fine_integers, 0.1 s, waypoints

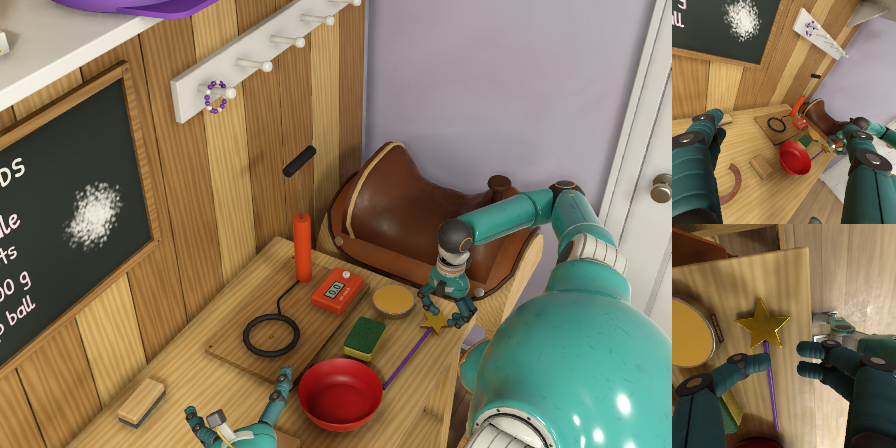R 327 -272 52, 0 0 -100, -100 8 0, 25, tips 0 -21 129, 12 20 131, -12 20 131. L 412 340 387, 62 -75 -21, -66 -65 38, 126, tips 0 75 145, 12 -74 147, -12 -74 147. Camera -69 897 1290, 39 -68 -63, -87 -50 0
32737,-27195,5166,-21295,23015,-2,2458,0,-2146,12937,1152,2022,13059,-1152,2022,13059,41187,33962,38688,19365,-4755,12875,12610,0,7515,14544,1152,-7410,14652,-1151,-7410,14652

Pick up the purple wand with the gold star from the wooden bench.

33788,-26015,4666,-21161,23092,-52,2121,0,-1846,12837,1152,1822,12959,-1151,1822,12959,41113,34040,38642,19382,-4746,12869,12610,0,7515,14544,1151,-7410,14652,-1152,-7410,14652
